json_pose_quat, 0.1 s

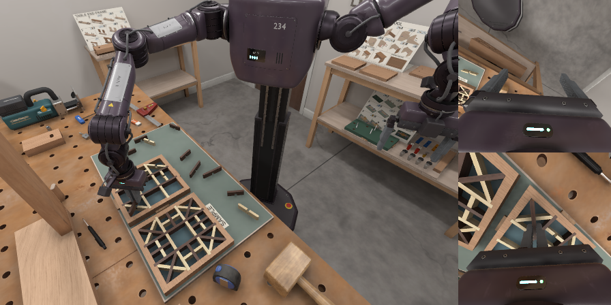R 593 -288 61, 1 0 -100, 26 -96 1, 7. L 329 433 290, 0 0 -100, 0 100 0, 110. Base. Camera 906 192 702, -67 -29 -68, -38 92 -2
{"right": {"position": [0.593, -0.288, 0.061], "rotation": [0.002, 0.991, 0.133, 0.003], "gripper": 0.007}, "left": {"position": [0.329, 0.433, 0.290], "rotation": [0.001, 0.000, -1.000, 0.001], "gripper": 0.110}, "base": [0.000, 0.000, 0.000]}

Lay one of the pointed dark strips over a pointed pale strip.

{"right": {"position": [0.593, -0.287, 0.057], "rotation": [0.007, 0.991, 0.133, 0.003], "gripper": 0.000}, "left": {"rotation": [0.001, 0.000, -1.000, 0.000]}}
